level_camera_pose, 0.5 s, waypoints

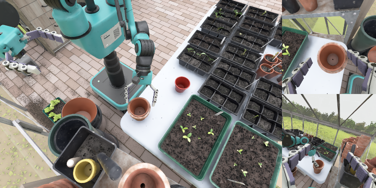R -265 279 284, 96 13 -23, -23 -3 -97, 116. L -17 593 265, -9 80 -59, -99 0 15, 112. Camera 1493, -2 88 47, 100 2 0
R434570321596513477477497403116 L496648316491580441401500515112

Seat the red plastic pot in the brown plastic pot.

L537647344502580440400500496113
